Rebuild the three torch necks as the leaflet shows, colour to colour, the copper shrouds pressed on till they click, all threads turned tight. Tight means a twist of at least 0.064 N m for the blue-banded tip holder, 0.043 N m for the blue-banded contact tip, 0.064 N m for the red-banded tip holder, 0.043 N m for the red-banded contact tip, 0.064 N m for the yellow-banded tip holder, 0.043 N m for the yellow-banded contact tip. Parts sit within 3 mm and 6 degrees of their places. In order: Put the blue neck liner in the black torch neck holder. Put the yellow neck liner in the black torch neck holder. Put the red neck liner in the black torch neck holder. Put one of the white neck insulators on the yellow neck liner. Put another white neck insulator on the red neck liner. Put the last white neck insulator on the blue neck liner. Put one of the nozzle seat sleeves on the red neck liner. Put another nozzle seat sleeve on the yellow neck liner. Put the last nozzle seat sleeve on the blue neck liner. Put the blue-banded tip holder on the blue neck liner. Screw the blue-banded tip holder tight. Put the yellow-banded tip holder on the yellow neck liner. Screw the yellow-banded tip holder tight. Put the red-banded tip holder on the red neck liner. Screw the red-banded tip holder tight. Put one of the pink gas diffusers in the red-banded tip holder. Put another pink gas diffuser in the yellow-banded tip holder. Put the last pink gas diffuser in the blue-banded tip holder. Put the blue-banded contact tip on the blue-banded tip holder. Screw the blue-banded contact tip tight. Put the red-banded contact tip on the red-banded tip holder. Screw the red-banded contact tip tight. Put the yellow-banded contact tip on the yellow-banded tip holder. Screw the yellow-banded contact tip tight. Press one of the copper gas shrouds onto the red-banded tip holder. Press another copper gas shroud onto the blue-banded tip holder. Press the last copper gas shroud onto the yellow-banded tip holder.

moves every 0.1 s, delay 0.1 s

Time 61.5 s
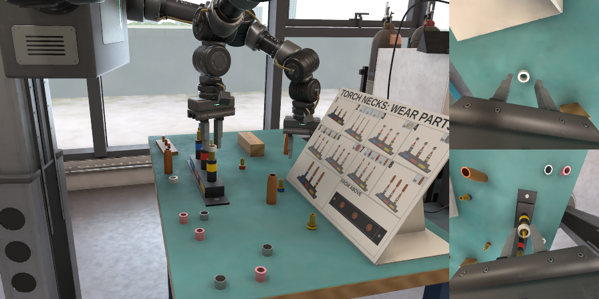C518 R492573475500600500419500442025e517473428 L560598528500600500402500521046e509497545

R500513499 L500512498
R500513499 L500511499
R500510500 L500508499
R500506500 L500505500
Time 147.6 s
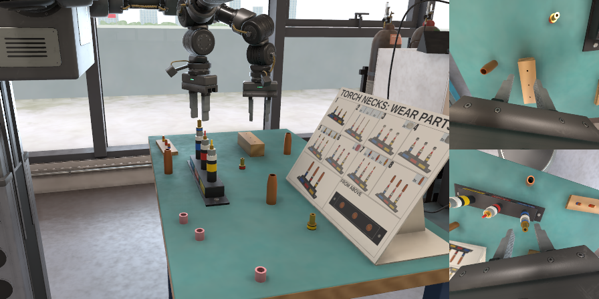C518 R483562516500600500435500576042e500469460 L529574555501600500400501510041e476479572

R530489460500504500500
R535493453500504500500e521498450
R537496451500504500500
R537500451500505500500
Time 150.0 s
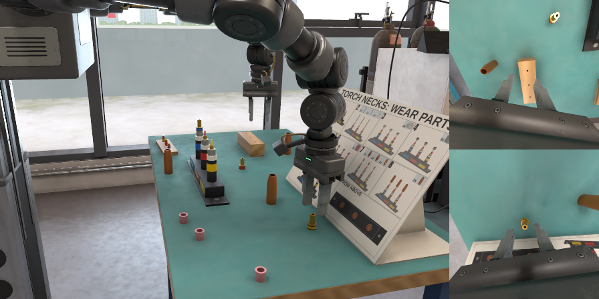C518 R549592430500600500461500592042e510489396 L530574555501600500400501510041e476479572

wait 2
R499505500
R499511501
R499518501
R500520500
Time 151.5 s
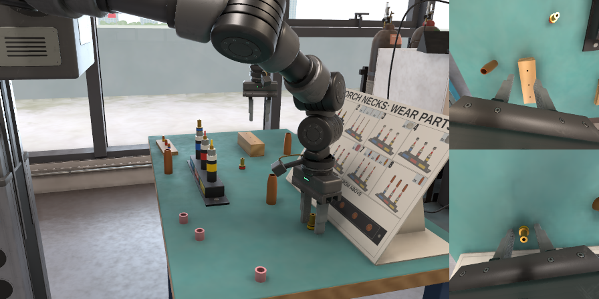C518 R549603431500600500461500592042e510497399 L530574555501600500400501510041e476479572

R500499500500500500471
hold
hold
R499500500
hold
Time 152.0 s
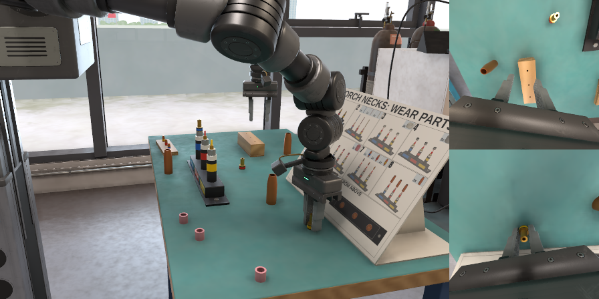C518 R549603431500600500461500592019e510497399 L530574555501600500400501510041e476479572

hold
R500497500 L498500496500496500500
R500492500500498500500 L495501489500491500500
R496484503500494500500 L489504477500487501500
R489475508500489500500 L484506465500485500500
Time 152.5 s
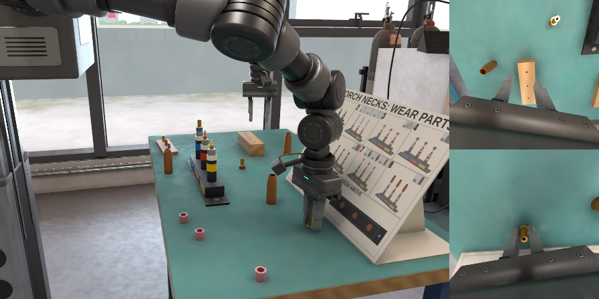C518 R549601431500600500460500592019e510495398 L529574552501600500400501502041e476480572

R482468514499485500500e502471493 L480508454500485500500
R475462519499483501500e502468495 L477510450500485500500
R469461524500483501500e502468497 L477516451500485500500
R466461527500483501500 L480523455500485500500
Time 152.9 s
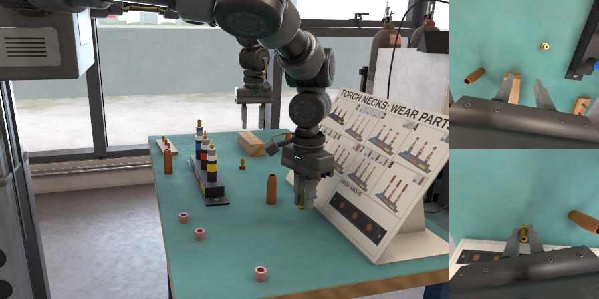C518 R540586438501600500440500580019e511483395 L520578532500600500402500479041e477484568

R464462528500483501500 L484528463500485500500
R464464528500483501500 L489529474500485500500
R462466529500483501500 L493525486499488500500
R461468531500483501500 L497518494499493500500
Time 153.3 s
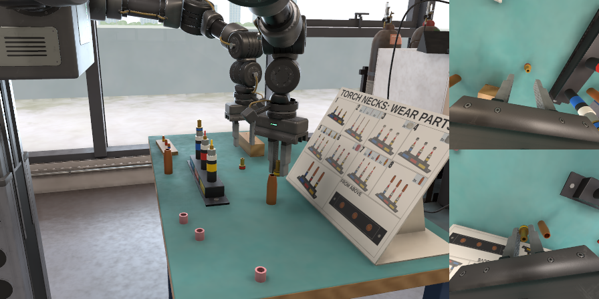C518 R528574447501600500425500566019e511473397 L515588521500600501408500462041e478494561

R460471532499483500500e501478522 L499510499e500504497
R459474533499483500500e501478528
R458479533500483501500 L500501501500500500500
R457484534500483501500
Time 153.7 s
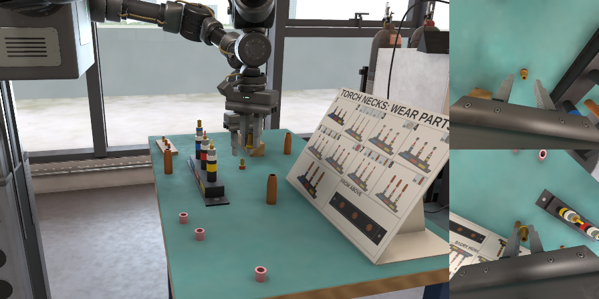C518 R512563459501600500412501547019e511466407 L515592520500600500409500458041e478495560

R459489533500483501500
R463495529500483501500
R471502523500484501500
R480510515500485500500
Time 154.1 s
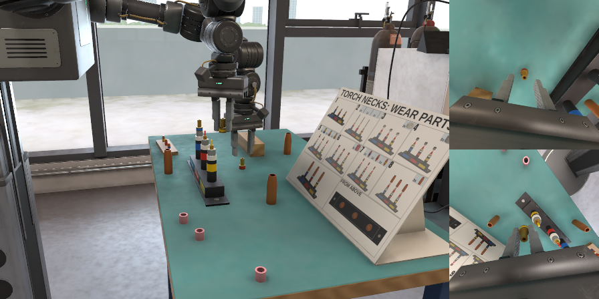C518 R496559471500600500403500526019e511464420 L515592521500600500409500458041e478495560

R490513508500489500500
R496513503
R499509500500486500500e501503502
R500504500500466500500e500497502
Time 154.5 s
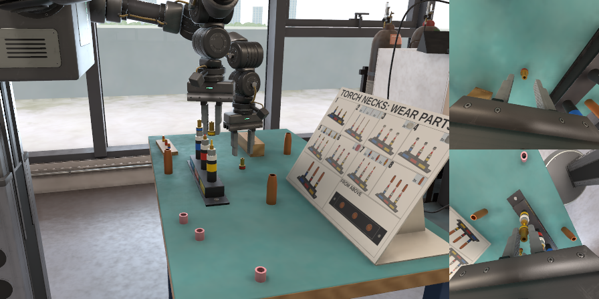C518 R492564474500600500401500512019e511467424 L515592521500600500409500458041e478495560

R500500500500449500500e499493502
R500500500500443500500
R500500500500442500500
R500499500500441500500e499493502
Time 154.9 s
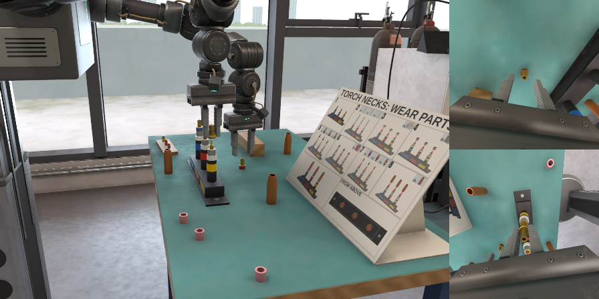C518 R492565474500600500415500448019e511465424 L515592521500600500409500458041e478495560

R500499500500441500500
R499500500500441500500
R499500500500441500500e498493504
R500500500500441500500
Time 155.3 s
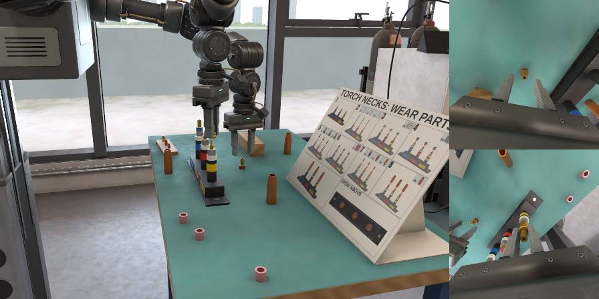C518 R492565474500600500478500402019e510463426 L515592521500600500409500458041e478495560

R501499500500440500500
R500500500500441500500e498492503
R500500500500440500500
R499500500500441500500
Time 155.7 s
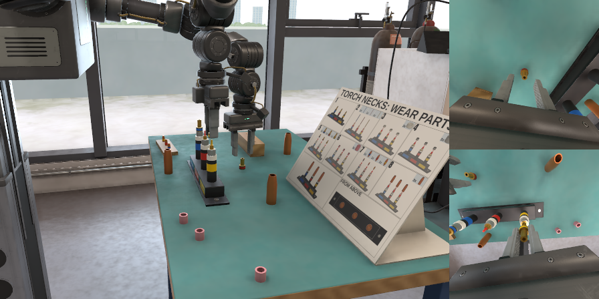C518 R492565474500600500556500417019e510460427 L515592521500600500409500458041e478495560

R500499500500441500500
R500499500500441500500e498492503
R500499500500440500500
R499500500500441500500
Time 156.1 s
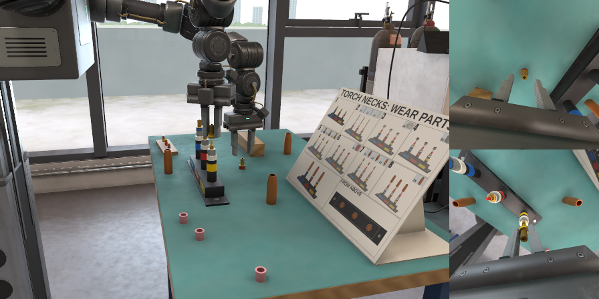C518 R492564474500600500599500483019e509457428 L515592521500600500409500458041e478495560

R499500500500441500500e497492505
R500500500500440500500
R500499500500440500500
R500499500500441500500
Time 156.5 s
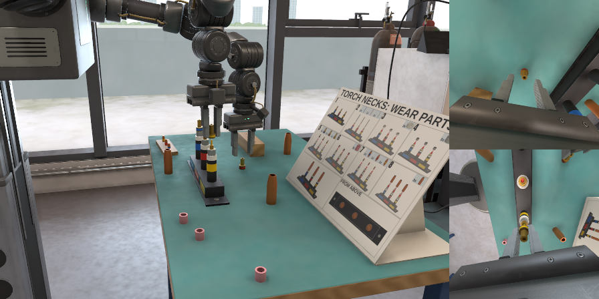C518 R492565474500600500580500560019e508455430 L515592521500600500409500458041e478495560

R500500500499441500500e497492507
R500500500499441500500
R500500500500453500500
R500499500500475500500
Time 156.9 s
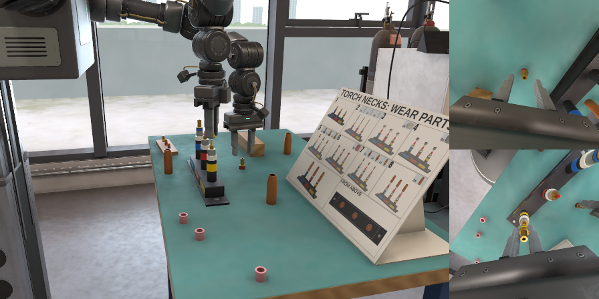C518 R492565474500600500513500599019e507452432 L515592521500600500409500458041e478495560

R500499499500492500500
hold
R500500500
R500500501500500500500
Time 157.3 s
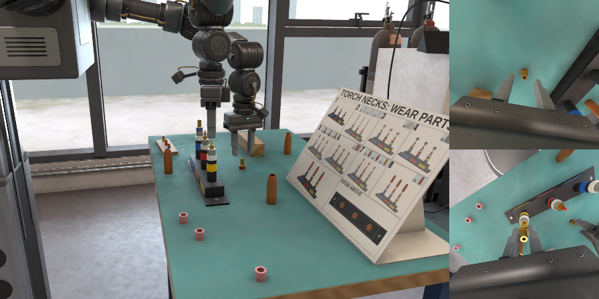C518 R492564474500600500500500600019e507452432 L515592521500600500409500458041e478495560

hold
hold
hold
R500507499
R500513500
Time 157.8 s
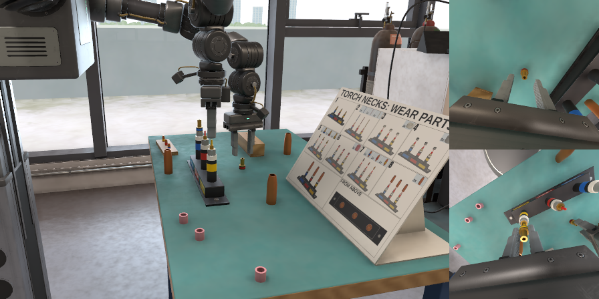C518 R493565474500600500500500600019e507453432 L515592521500600500409500458041e478495560

R500516500
R500514500
R500510500
R499507500
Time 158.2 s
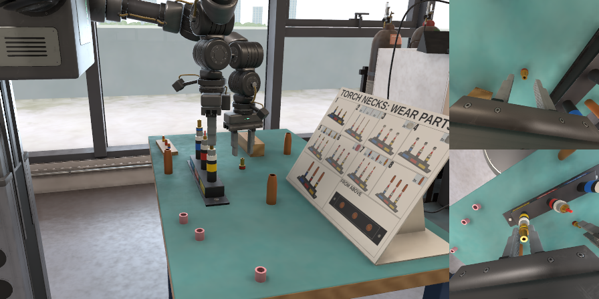C518 R493570474500600500500500600019e508458433 L515592521500600500409500458041e478495560

Re502506497
hold
hold
hold
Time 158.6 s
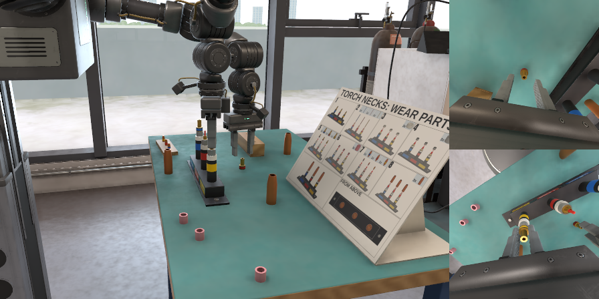C518 R493571474500600500500500600019e508459433 L515592521500600500409500458041e478495560

hold
R500502500500522500500
R500503500500544500500
R500503500500557500500
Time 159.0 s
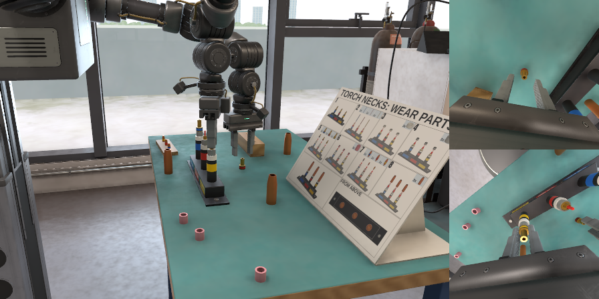C518 R493571474500600500526500596019e509460432 L515592521500600500409500458041e478495560

R500503500501559500500e503509494
R500503500501559500500 L500500500
R500503501500559500500
R500503501500559500500
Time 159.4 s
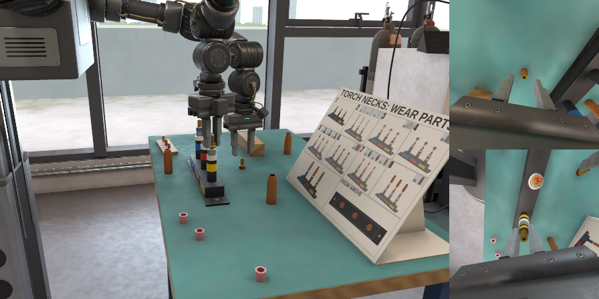C518 R492571474500600500587500549019e510463430 L515592520500600500409500458041e478495560

R500503501501559500500e502509496
R500503501501559500500
R500503501501559500500
R500503501500559500500
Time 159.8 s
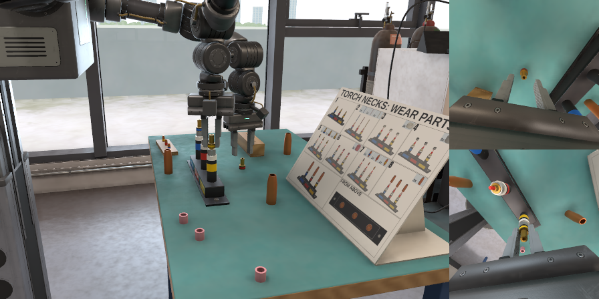C518 R492571474500600500596500471019e511466428 L514592520500600500409500458041e478495560

R501503501500558500500
R501503501500559500500e501510498
R501503501501559499500
R501503500501559499500
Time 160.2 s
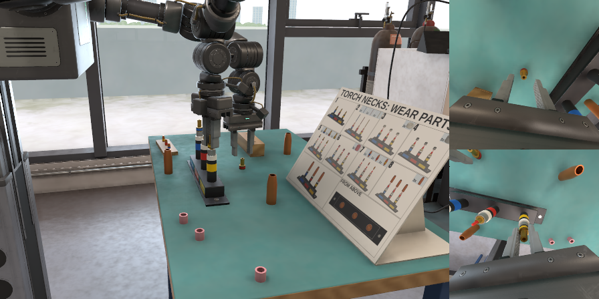C518 R492571474500600500547500412019e511469426 L514592520500600500409500458041e478495560

R501503500500559500500e501508498
R501503500500560500500
R501503500500559500500
R501503500500560500500
